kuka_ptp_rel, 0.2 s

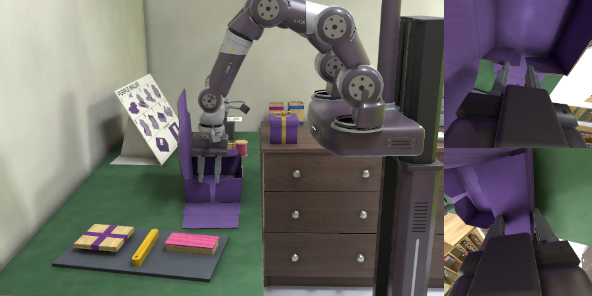R joints 1 31 31 95 47 36 -45, 420 -98 87, -6 43 -90, 3 -90 -43, 58. L joints -7 26 36 92 0 23 -83, 447 140 84, 6 0 -100, -100 0 -6, 34. Torso joints 723. Base. Camera 356 1437 561, 4 -96 -29, -100 -3 -2

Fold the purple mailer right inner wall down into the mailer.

R: PTP_REL {A1 -5.78, A2 4.58, A3 -6.08, A4 -1.17, A5 -16.88, A6 3.27, A7 21.03}
R: GRIP(53.8)
L: PTP_REL {A1 0.00, A2 0.05, A3 -0.03, A4 -0.06, A5 -0.01, A6 0.05, A7 0.01}
L: GRIP(35.8)
